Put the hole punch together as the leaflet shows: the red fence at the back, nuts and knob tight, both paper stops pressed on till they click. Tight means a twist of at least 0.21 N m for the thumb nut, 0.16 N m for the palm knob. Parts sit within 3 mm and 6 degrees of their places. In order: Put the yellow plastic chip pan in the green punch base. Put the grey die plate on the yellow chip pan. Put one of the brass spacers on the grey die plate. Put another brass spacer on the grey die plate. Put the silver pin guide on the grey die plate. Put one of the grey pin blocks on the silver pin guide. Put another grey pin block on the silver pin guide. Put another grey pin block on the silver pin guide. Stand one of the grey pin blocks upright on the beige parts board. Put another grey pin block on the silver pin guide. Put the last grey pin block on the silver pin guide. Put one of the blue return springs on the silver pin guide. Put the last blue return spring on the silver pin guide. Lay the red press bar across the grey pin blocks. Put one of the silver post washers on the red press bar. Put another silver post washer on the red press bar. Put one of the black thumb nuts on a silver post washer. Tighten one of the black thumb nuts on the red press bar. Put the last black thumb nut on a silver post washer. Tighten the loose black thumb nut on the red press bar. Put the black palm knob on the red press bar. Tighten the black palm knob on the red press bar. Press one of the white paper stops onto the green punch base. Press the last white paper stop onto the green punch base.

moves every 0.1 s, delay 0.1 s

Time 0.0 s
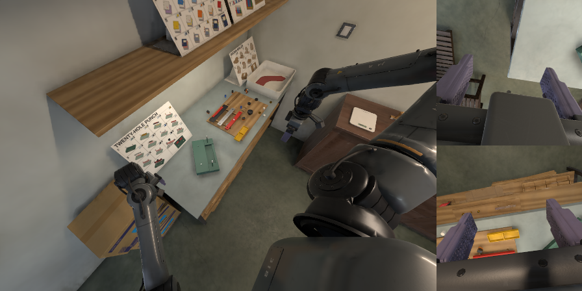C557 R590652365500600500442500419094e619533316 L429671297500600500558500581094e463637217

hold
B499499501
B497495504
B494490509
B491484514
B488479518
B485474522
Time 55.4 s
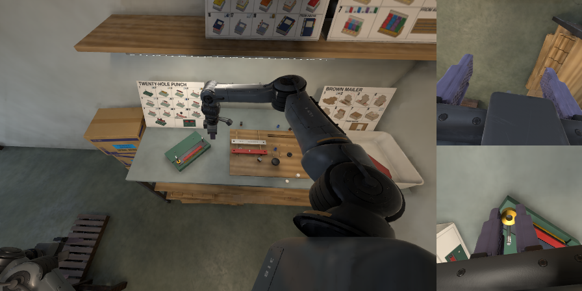C557 R488674378500600499498499400019e550581353 L366671239500600500501500600094e440637193

R471497506e465489495
R482498504e477491496
R492499502e490497498
hold
R501501500
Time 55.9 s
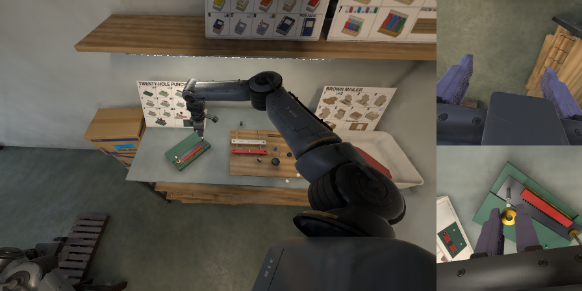C557 R476672380500600500498500400019e539578351 L366671239500600500501500600094e440637193

hold
hold
hold
R500501500
R501503500
R501505500
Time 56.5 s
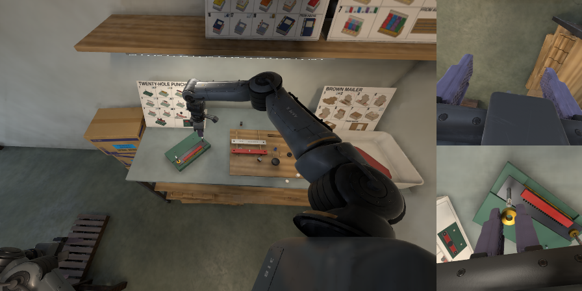C557 R477673380500600500498500400019e539578351 L366671239500600500501500600094e440637193

R501505500
R501505500
R500505500
R500505500500500499500
R500505500
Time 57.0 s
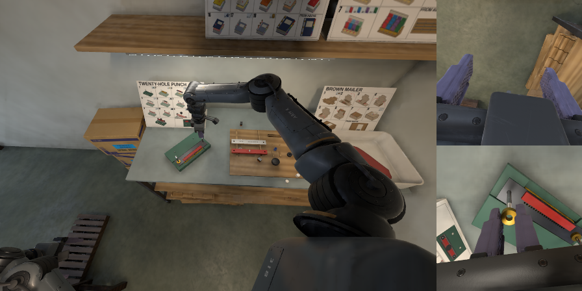C557 R477676380500600500498500400019e538579351 L366671239500600500501500600094e440637193

R501505500
R501506500
R500505500
R500505500
R500505500
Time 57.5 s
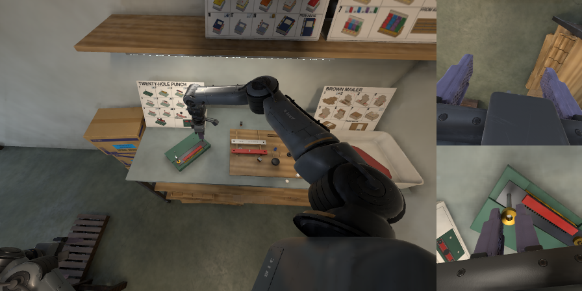C557 R477679380501600500498500400019e537581350 L366671239500600500501500600094e440637193

R500505500
R499505500
R500505500
R500505500
R500505500
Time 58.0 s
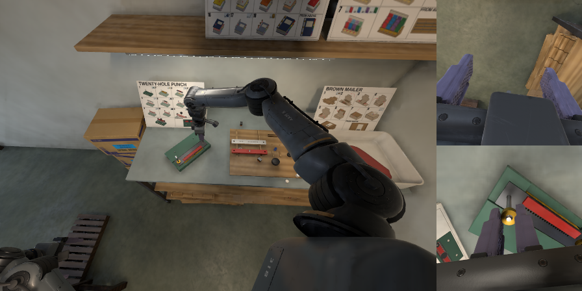C557 R477682380501600500498500400019e536583350 L366671239500600500501500600094e440637193

R500505500
R500505500
R500505500
hold
hold
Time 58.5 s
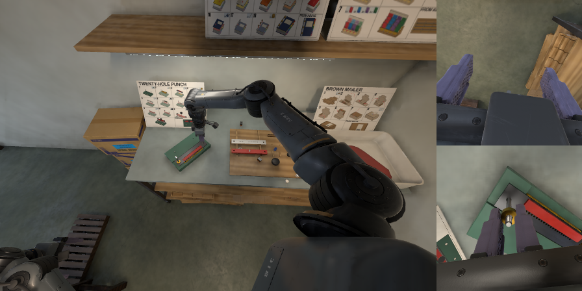C557 R477684380501600500498500400019e536584349 L366671239500600500501500600094e440637193

hold
R500500500
R500502500
R500509500
R500517500
R500522500
R500522500
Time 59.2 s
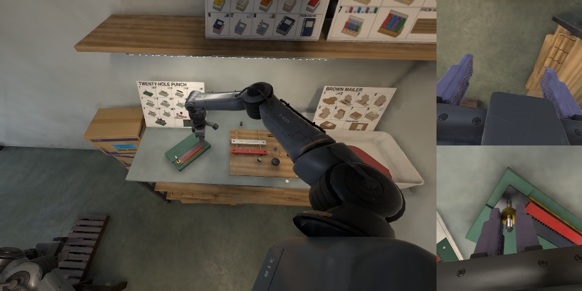C557 R477689380501600500498500400019e534587348 L366671239500600500501500600094e440637193

R500518500
R500513500501500500515
R500506500500500500512
R500502500
hold
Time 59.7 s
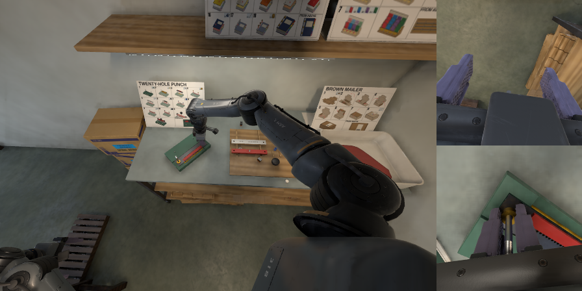C557 R477696380501600500498500400019e531591347 L366671239500600500501500600094e440637193

hold
R500501497500499500500
R500499498
R500489498
R499476498500500500515
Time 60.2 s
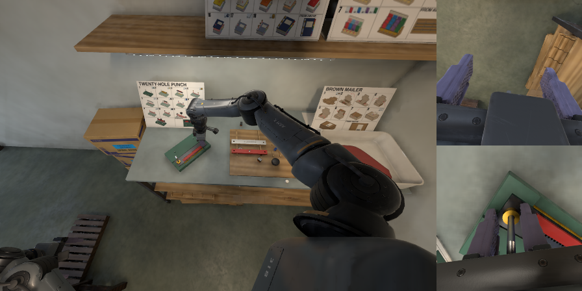C557 R478696381501600501498501400031e532590347 L366671239500600500501500600094e440637193

R498462499499500501500e511476509
R502457501
R515461501
R530471501
R547485502500501500500
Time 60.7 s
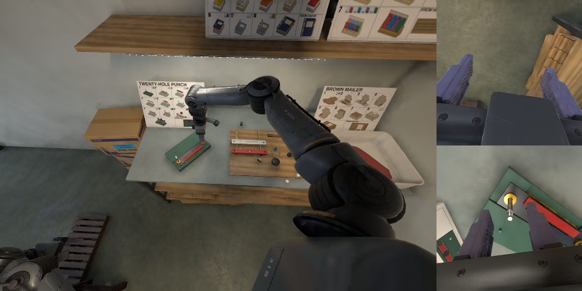C557 R482676380500600500498500400046e545578352 L366671239500600500501500600094e440637193

R558498503
R562506503500501500500
R562509502
R561511502499501500500
R561512503
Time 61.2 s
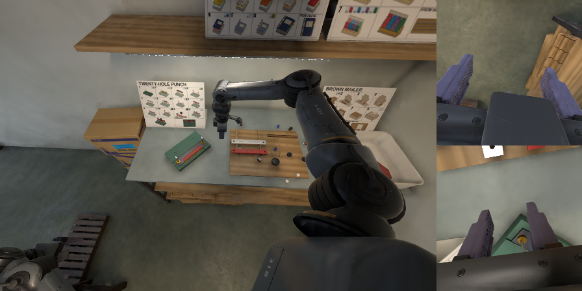C557 R513677382500600501497501400046e576578352 L366671239500600500501500600094e440637193

R560512503500501500500
R558512502
R551511502
R541509502
R528506501500501500500
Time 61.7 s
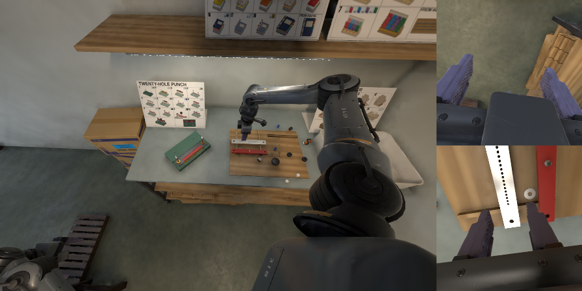C557 R544683383500600500495500400046e597577345 L366671239500600500501500600094e440637193

R518503501
R509501501
hold
hold
hold
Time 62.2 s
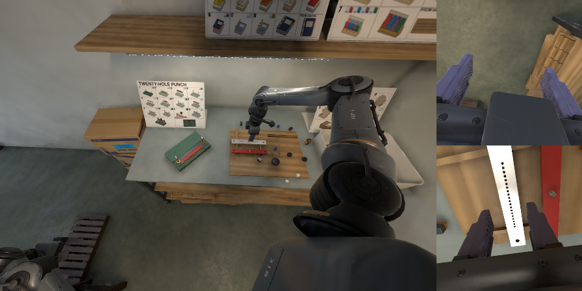C557 R551684383500600500494500400046e600576344 L366671239500600500501500600094e440637193

hold
hold
R500500501
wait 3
R500512499
R500524499
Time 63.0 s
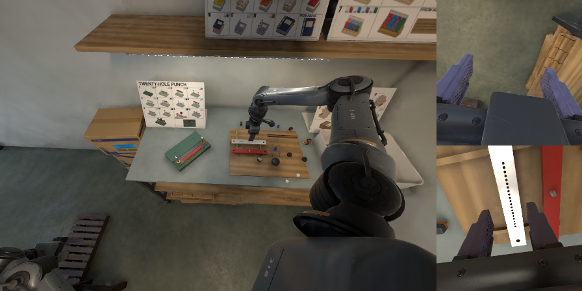C557 R551686383500600500494500400046e599577344 L366671239500600500501500600094e440637193

R500529499
R500529500
R500523500e487504506
R500515499e492502503
R500506501
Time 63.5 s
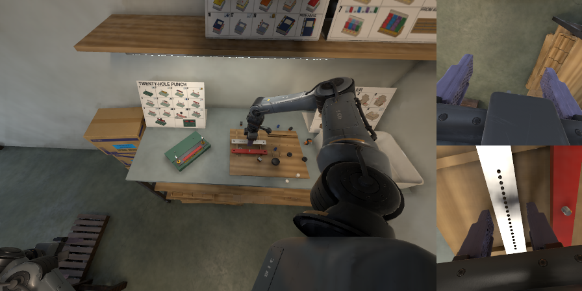C557 R551699383500600500495500400046e593580347 L366671239500600500501500600094e440637193

hold
hold
R499499500500500500460
R499499500500500500460
R500500500500500500460
hold
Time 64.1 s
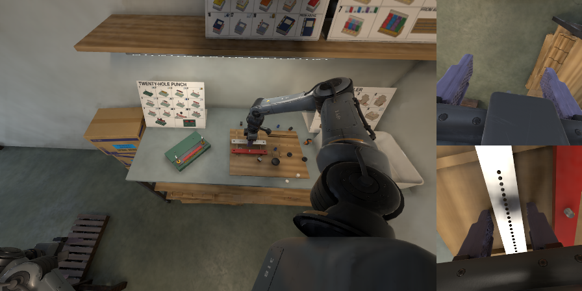C557 R551700383500600500494500400046e593580347 L366671239500600500501500600094e440637193

R500500500
R500500500500500500467
hold
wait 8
R499487500
R496474499
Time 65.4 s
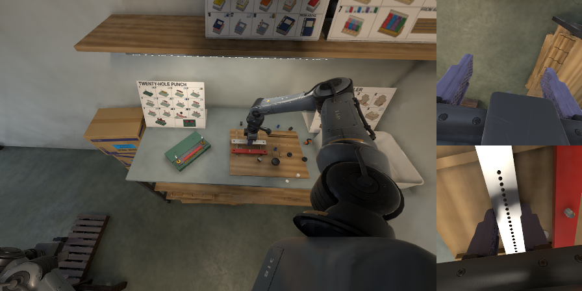C557 R551699383500600500495500400032e594579347 L366671239500600500501500600094e440637193

R483465497500496500500
R467462493499491500500
R452465490499487500500
R444472488500485500500
R440477487500485500500
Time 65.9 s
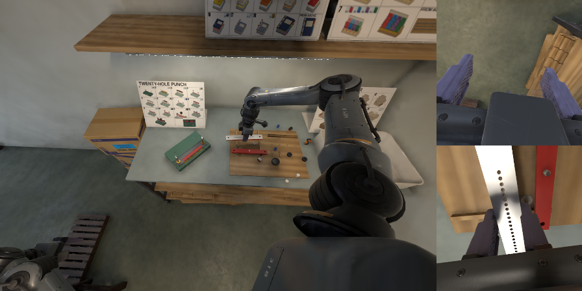C557 R535681379500600500509500400032e589577349 L366671239500600500501500600094e440637193

R439480487500484500500e456495513
R437484487500484500500
R436489487500484500500
R436495486500483500500
R437499486500483500500
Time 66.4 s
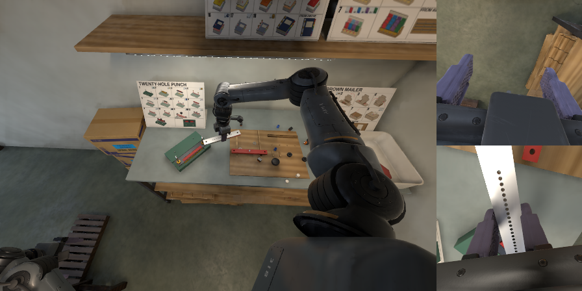C557 R500673372500600500539500408032e562576354 L366671239500600500501500600094e440637193

R437501486500483500500
R438501486500484501500e439500492
R445500488500486501500
R455499491501488500500
R469500494501492500500
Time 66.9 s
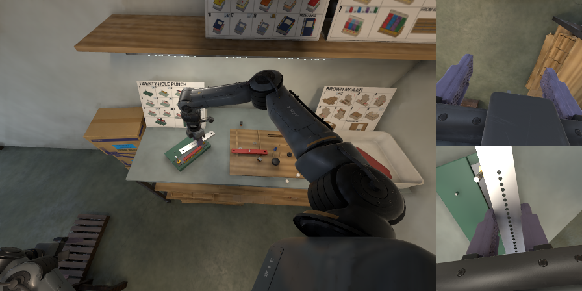C557 R468673366500600500564500424032e531577349 L366671239500600500501500600094e440637193

R481500496500495500500
R492500499
R497499500
hold
R500499500
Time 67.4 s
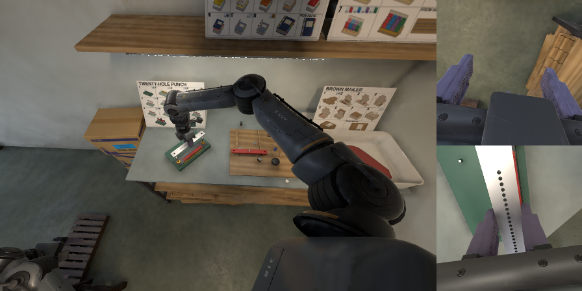C557 R460673364500600500569500428032e526577346 L366671239500600500501500600094e440637193

hold
R500501500
R500504500500499501500
R501505500
R501504501
R500504501
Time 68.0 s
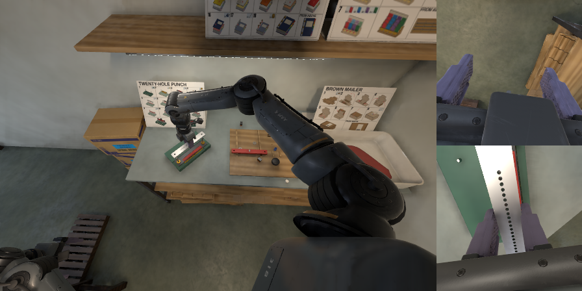C557 R461675364500600500570500428032e526578347 L366671239500600500501500600094e440637193

R499505500
R500505500
R500505500
R500504500
R500504500
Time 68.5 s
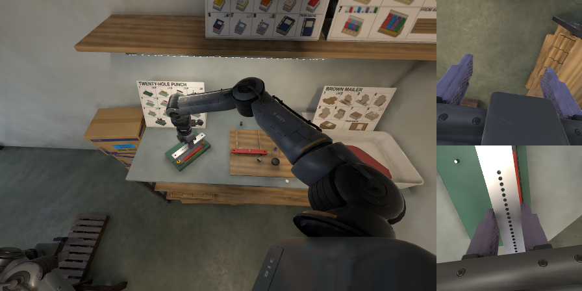C557 R461678364499600500570500428032e526580346 L366671239500600500501500600094e440637193

R500505501
R500505501
R500504500
R500504500
R500504500
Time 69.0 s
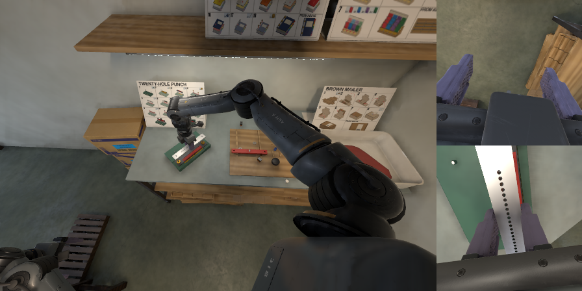C557 R461681364499600500570500428032e525581346 L366671239500600500501500600094e440637193

R500505500
R500504500
R500505500
R500507500
R500499500
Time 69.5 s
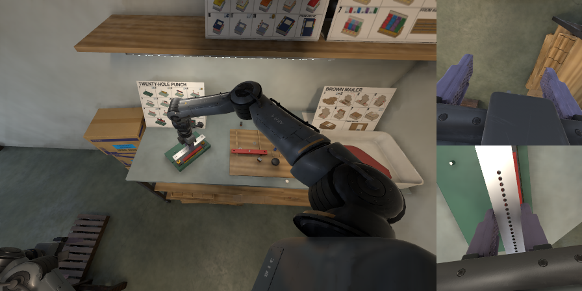C557 R460682364500600500570500428032e525582345 L366671239500600500501500600094e440637193

hold
hold
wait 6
R500500500
R499500500
hold
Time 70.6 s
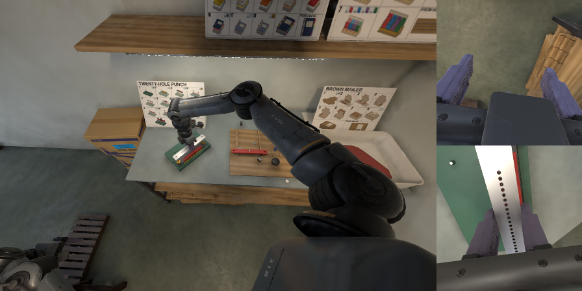C557 R460682364499600500570500428032e525582346 L366671239500600500501500600094e440637193

hold
R501500500
hold
R501499501
hold
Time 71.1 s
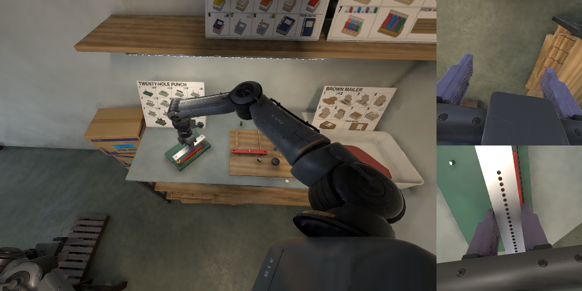C557 R461683364499600500570500428032e525582346 L366671239500600500501500600094e440637193

hold
R500499501
hold
R499499501
hold
R500501500
R500502500
hold
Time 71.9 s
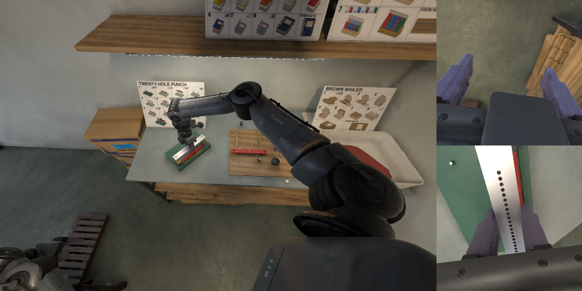C557 R460683364499600500570500428032e525583345 L366671239500600500501500600094e440637193

R500500500
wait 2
R500500500
R500502500
R500503500
R500503500
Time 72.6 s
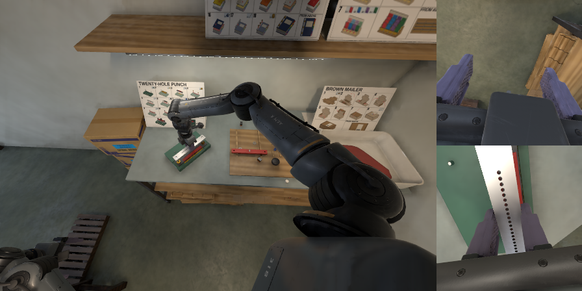C557 R461684364500600500570500428032e524583345 L366671239500600500501500600094e440637193

R500502500
hold
hold
hold
R500506500
R500513500
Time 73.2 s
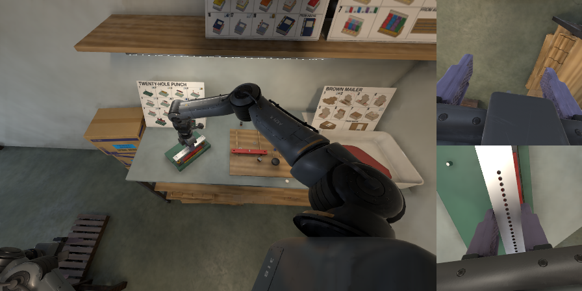C557 R460686364499600500570500428032e524584345 L366671239500600500501500600094e440637193

R500516500
R500516501
R500512501
R500508500500500500514
R500504500500500500510
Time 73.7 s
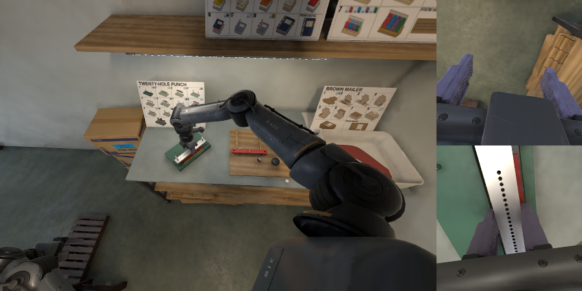C557 R460694364500600500570500428032e522589343 L366671239500600500501500600094e440637193

hold
hold
hold
hold
R500498501
R500489500
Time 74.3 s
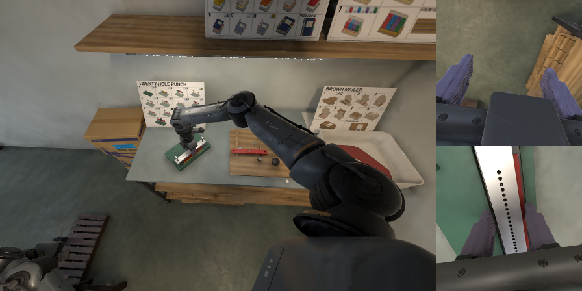C557 R460694364500600500570500428042e522589343 L366671239500600500501500600094e440637193

R500477500500500500488
R500465501
R503460502500499500500
R516466510500496500500
R532478520500493500500e531480514
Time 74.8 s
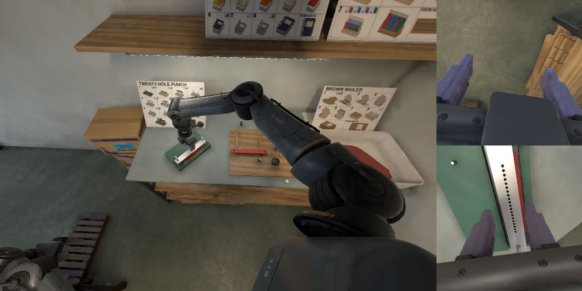C557 R462678365499600500571501430032e529579348 L366671239500600500501500600094e440637193

R545489528500491499500e536487514
R550496531499489499500e539492511
R552500532499489500500
R551500533500489500500
R551502533500488500500
